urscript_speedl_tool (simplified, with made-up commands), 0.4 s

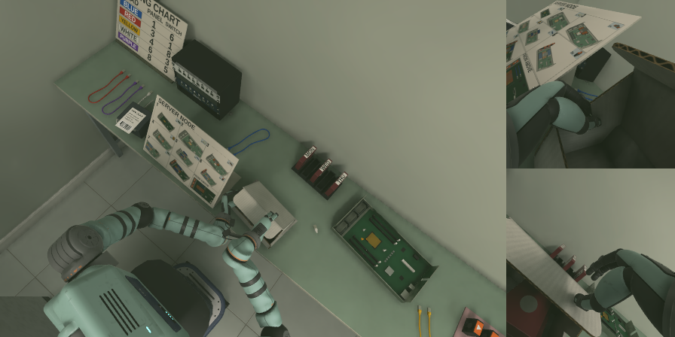R 165 1083 255, 35 87 35, 62 -50 61, 37, tips 13 18 104, 18 68 105, 3 68 105. L 76 1196 394, 82 19 55, 56 0 -83, 0, tips 11 -34 104, 15 -44 104, 1 -43 105. Base. Camera 2149, 10 92 39, 99 -10 0

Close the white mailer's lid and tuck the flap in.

right: speedl(in_tool([0.000, -0.003, 0.004, 0.00, 0.00, 0.00]), a=5)
right: rq_move(90)
right: set_thumb([0.000, -0.012, -0.001])
right: set_index([0.000, 0.000, 0.000])
right: set_middle([0.000, 0.000, 0.000])
left: speedl(in_tool([0.000, 0.000, 0.000, 0.00, 0.00, 0.00]), a=5)
left: rq_move(253)
left: set_thumb([0.000, 0.000, 0.000])
left: set_index([0.000, 0.000, 0.000])
left: set_middle([0.000, 0.000, 0.000])
set_base([0.000, 0.000, 0.000])
